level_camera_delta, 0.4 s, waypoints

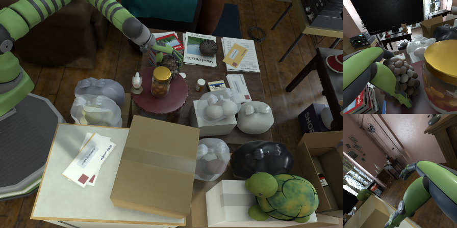R -385 675 37, 89 33 32, 35 -4 -94, 118, tips 15 -28 141, 23 110 144, 6 110 144. L 86 865 710, 22 95 -23, -95 16 -26, 89, tips 15 12 146, 23 -90 144, 6 -93 144. Camera 1157, 11 87 49, 99 -12 0

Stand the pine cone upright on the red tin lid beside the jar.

R500500500500500500500 L499502500500500500486t500491502i500508499m499506500
